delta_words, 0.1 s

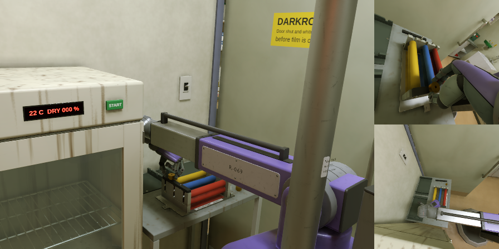R -35 537 1191, 0 100 0, 100 0 2, 24, tips 14 27 122, 23 66 123, 6 65 123, -8 29 65, -17 31 56. Base. Camera 652, 1 26 96, 100 -5 0

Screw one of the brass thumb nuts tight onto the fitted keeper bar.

R away 1 ccw 22 open 6t500496500i500503500m500504500r500500499l500500501 B500500500
